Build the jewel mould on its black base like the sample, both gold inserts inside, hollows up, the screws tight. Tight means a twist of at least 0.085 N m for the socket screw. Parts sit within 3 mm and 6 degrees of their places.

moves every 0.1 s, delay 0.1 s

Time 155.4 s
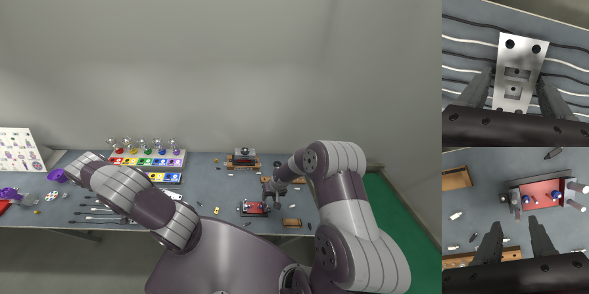C549 R563684324500600501400500494041e563562294 L387716317500600500400500499072e407591308

R553493471500465500500
R558496468500461500500
R559499468500460499500
R559502468500460499500
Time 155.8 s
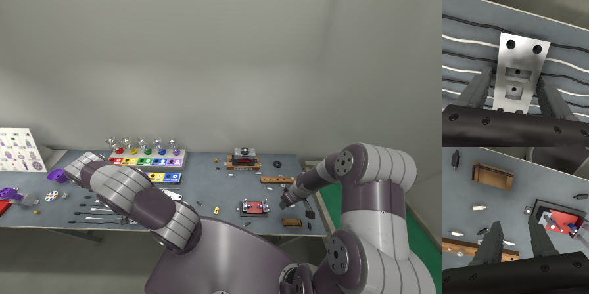C549 R582681314499600501412500453041e573559288 L387715317500600500400500499072e406591308

R559505468500460499500
R557508469500461499500
R552510472500465499500
R538512479499475499500
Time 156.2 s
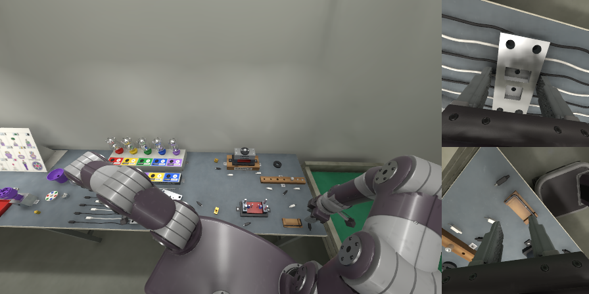C549 R608683300498600502457501410041e593562278 L387715317500600500400500499072e406591308

R524512487499485498500
R511509494500492498500
R504504497
hold
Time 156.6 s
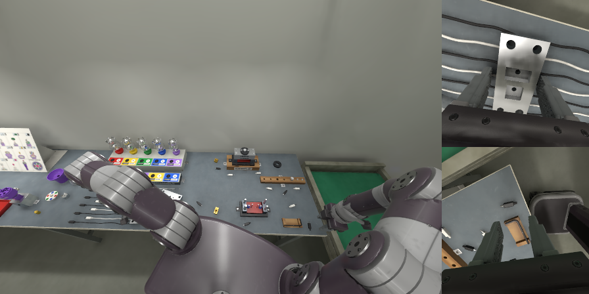C549 R616687296499600501476501403041e597565277 L387715317500600500400500498072e406591308

hold
L500499499500500500460
L500499500500500500460
L501499500500500500460
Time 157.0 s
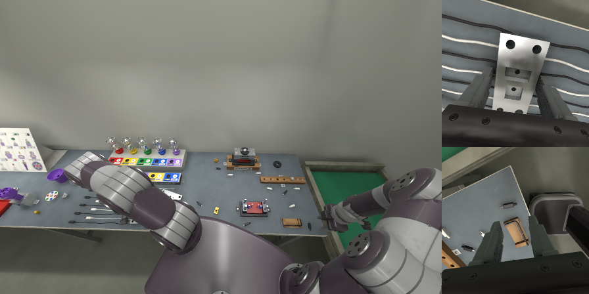C549 R617687296500600501476501403041e597565277 L387715317500600500400500499057e406591308

L500499500500500500490
L500499499500500500490
L500499499500500500490
hold
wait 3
